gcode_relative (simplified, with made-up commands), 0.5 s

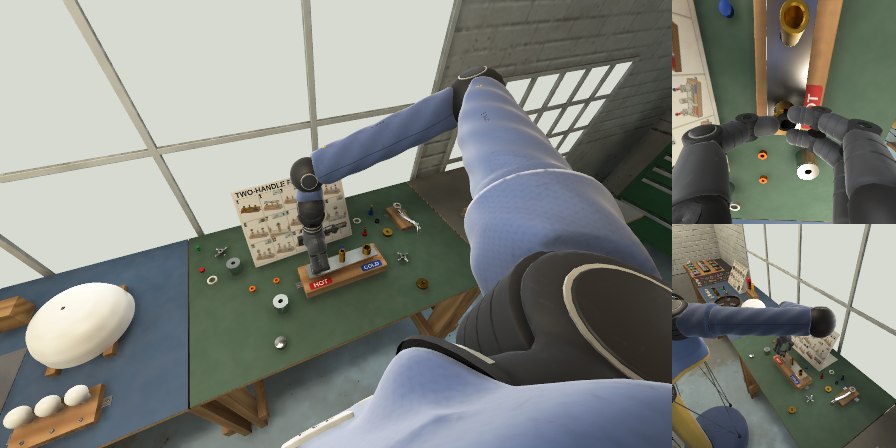R 602 -296 98, 0 1 -100, -98 22 0, 8, tips 0 -17 158, 15 13 160, -15 13 160. Base. Camera 123 -53 834, 58 -40 -71, -57 -82 0

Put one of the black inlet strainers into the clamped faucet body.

G91 G1 X0.0 Y0.0 Z0.0 A0.0 B0.0 C0.0 S10.4
M100 (thumb) 0.0 -5.0 1.6
M100 (index) 0.0 5.2 1.5
M100 (middle) 0.0 5.4 1.6
